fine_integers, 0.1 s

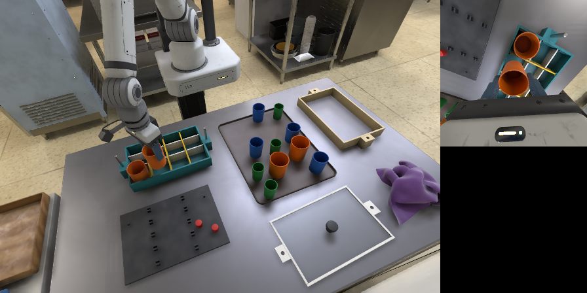R 495 -242 125, 0 1 -100, -86 -51 -1, 58. Base. Camera 990 -162 649, -62 17 -76, 35 93 -7
49463,-24209,12532,-27202,15540,45,5771,0,0,0

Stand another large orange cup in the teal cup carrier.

49480,-24328,11724,-27245,15541,-18,4462,13,-1,0
